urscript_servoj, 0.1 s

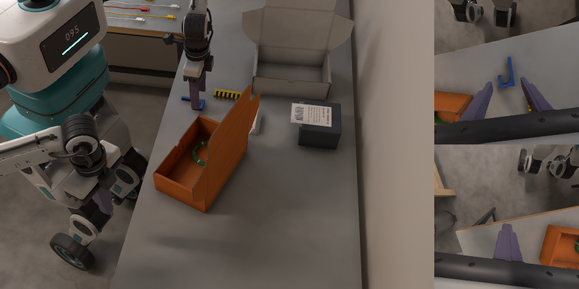R joints 109 59 -97 104 102 -97 46, 440 -297 142, -1 0 -100, 0 100 0, 0. L joints 114 45 -119 118 100 -73 82, 396 192 44, 0 0 -100, -27 96 0, 66. Torso joints 340. Base. Camera 914 -643 1040, -30 55 -78, 88 48 0
servoj([1.9002, 1.0225, -1.6846, 1.8161, 1.7820, -1.6981, 0.8015]) # right
rq_move(255) # right
servoj([1.9843, 0.7866, -2.0701, 2.0537, 1.7468, -1.2696, 1.4377]) # left
rq_move(124) # left
set_torso([0.340])
set_base([0.000, 0.000, 0.0000])

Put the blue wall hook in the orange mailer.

servoj([1.8975, 1.0237, -1.6863, 1.8183, 1.7796, -1.6944, 0.8022]) # right
servoj([1.9398, 0.7737, -2.1110, 2.0524, 1.6857, -1.2101, 1.4545]) # left
set_torso([0.342])
set_base([0.000, 0.000, 0.0001])
